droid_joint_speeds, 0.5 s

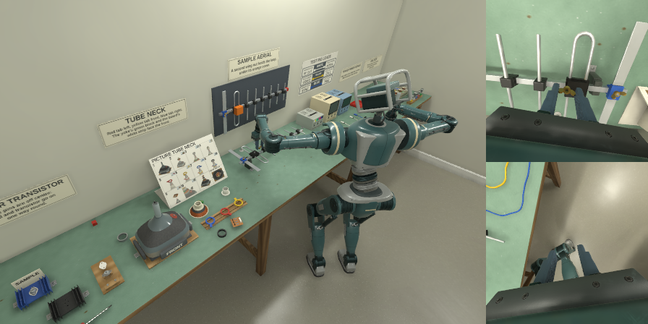R joints 91 80 -85 127 -86 95 -111, 341 -323 185, 0 0 -100, -37 -93 0, 40. L joints 92 97 -94 99 -90 88 30, 337 546 145, 1 0 -100, -47 88 -1, 31. Torso joints 349. Base. Camera -1095 842 1113, 79 -10 -60, -12 -99 1

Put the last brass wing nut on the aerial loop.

[0.00, 0.00, 0.00, 0.00, 0.00, 0.00, 0.00, 0.63, -0.04, -0.01, 0.00, -0.17, 0.00, -0.04, 0.02, 0.80, 0.000, 0.000, 0.000, 0.000]
